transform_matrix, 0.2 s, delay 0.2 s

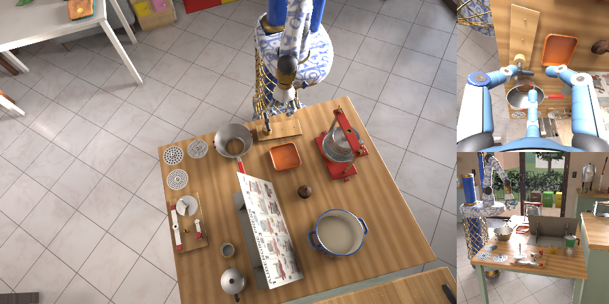R 382 -170 228, 11 -5 -99, 90 -42 12, 51, tips 0 -36 147, 28 16 146, -28 16 146. Base. Camera 1011 -451 1264, -43 1 -90, 24 97 -11
matrix: 0.420 0.901 0.105 0.382 0.908 -0.417 -0.051 -0.170 -0.002 0.117 -0.993 0.228; gripper: 0.051; thumb: 0.000 -0.036 0.147; index: 0.028 0.016 0.146; middle: -0.028 0.016 0.146
base: 0.000 0.000 0.000

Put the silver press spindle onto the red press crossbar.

matrix: 0.584 0.812 -0.006 0.356 0.812 -0.584 0.000 -0.217 -0.004 -0.004 -1.000 0.169; gripper: 0.054; thumb: 0.000 -0.035 0.147; index: 0.030 0.018 0.147; middle: -0.030 0.017 0.147
